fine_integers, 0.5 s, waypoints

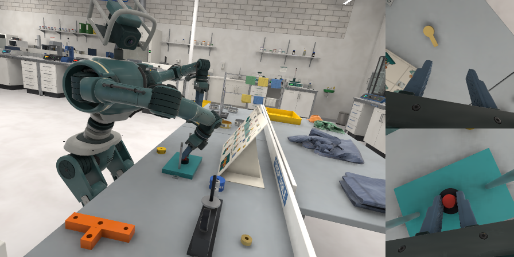R 366 -6 56, -49 9 -87, 18 98 0, 23. L 332 330 232, 0 -1 -100, -47 88 -1, 56. Base. Camera 571 -902 448, -19 94 -28, 97 23 11
36563,-560,5593,-2384,-26157,-603,2288,33246,32968,23227,7648,-30453,125,5623,0,0,0

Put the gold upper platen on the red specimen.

36563,-562,7843,-2374,-26123,-668,3180,33498,32141,21477,8205,-29890,258,5623,-37,-1,1
